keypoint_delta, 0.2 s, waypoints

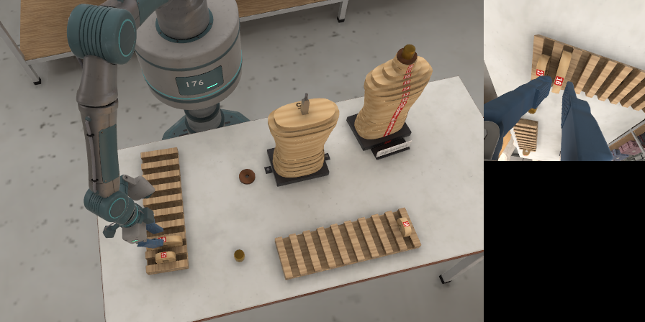R -290 1176 422, 26 97 5, -16 0 99, 23. Base. Camera 1283, -4 88 48, 100 5 0

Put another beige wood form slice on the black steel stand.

R500505499 B500500500
